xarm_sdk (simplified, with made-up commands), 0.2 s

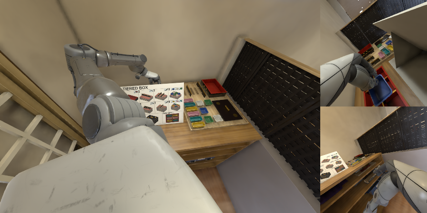R 137 -165 56, 0 85 -52, 99 8 14, 104, tips 9 -10 133, 25 112 135, 6 113 135, -11 113 131. L 357 718 146, 13 -6 -99, -93 33 -14, 0, tips 18 -45 134, 24 -60 135, 7 -58 134, -11 -43 71. Base. Head 64 48. Camera 83 74 696, 29 60 -75, 90 -43 0
right.set_servo_cartesian([137.3, -164.9, 55.8, 164.7, -57.2, 107.7])
right.set_gripper_position(850)
right.move_thumb(8.8, -10.0, 133.1)
right.move_index(24.9, 112.3, 134.9)
right.move_middle(6.5, 112.7, 135.3)
right.move_ring(-11.4, 113.1, 131.3)
left.set_servo_cartesian([356.8, 717.5, 145.7, -171.7, -0.9, -109.5])
left.set_gripper_position(0)
left.move_thumb(17.6, -44.7, 133.7)
left.move_index(24.0, -60.2, 135.1)
left.move_middle(6.7, -58.0, 133.9)
left.move_ring(-10.7, -43.3, 71.2)
base.move(0.0, 0.0, 0.0)
head.move(64.3, 48.4)

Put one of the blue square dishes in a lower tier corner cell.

right.set_servo_cartesian([137.0, -165.0, 55.9, 164.9, -57.3, 107.6])
right.move_thumb(8.8, -9.9, 133.1)
right.move_index(24.9, 112.2, 134.9)
right.move_middle(6.5, 112.7, 135.4)
right.move_ring(-11.4, 113.0, 131.4)
left.set_servo_cartesian([335.5, 726.2, 120.9, -171.2, -1.5, -109.5])
left.move_thumb(20.5, -58.1, 128.8)
left.move_index(23.2, -53.3, 132.6)
left.move_middle(6.2, -52.2, 130.8)
left.move_ring(-10.7, -43.3, 70.6)
base.move(-0.2, 0.1, 0.0)
